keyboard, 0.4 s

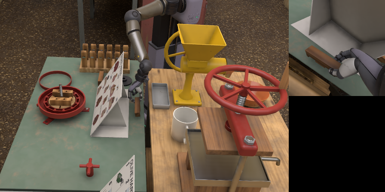R 34 1162 1492, 32 91 -27, -94 34 1, 22, tips 13 22 104, 20 56 105, 4 57 104, -8 35 48. Base. Camera 1225, 4 60 80, 100 -6 0

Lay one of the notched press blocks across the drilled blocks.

> d7 r89 w36 x15 ring 0 1 -1
